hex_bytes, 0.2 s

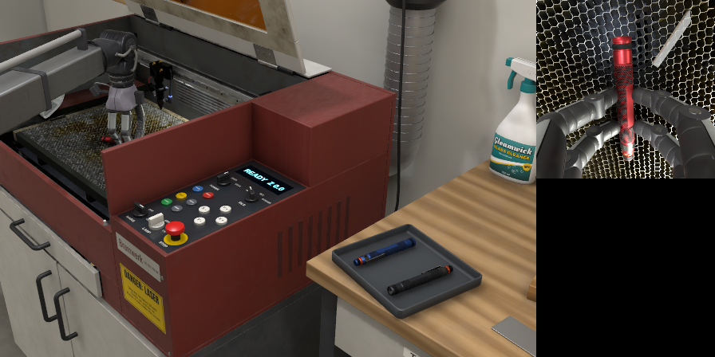R -357 748 1562, 0 100 0, 29 0 96, 12, tips 19 -15 146, 18 14 147, -18 15 146, -18 -14 146. Camera 746, 0 48 88, 100 0 0

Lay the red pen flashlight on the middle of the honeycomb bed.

800800800800800800FFF8007C180D8008598248008348018007CC80D
